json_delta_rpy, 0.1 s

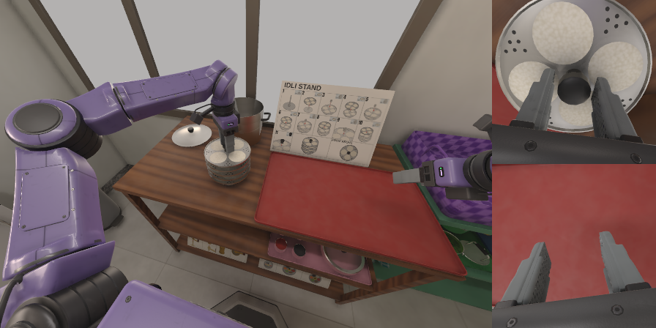R 490 -288 980, 57 12 -82, 20 -98 0, 54. L 541 218 928, 0 0 -100, 72 70 0, 41. Base. Head 17 45. Camera 128 24 1285, 68 21 -71, 29 -96 0

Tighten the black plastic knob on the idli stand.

{"left": {"position": {"x": -0.1, "y": 0.5, "z": 0.0}, "rotation": {"roll": -0.2, "pitch": 0.1, "yaw": 3.3}}}
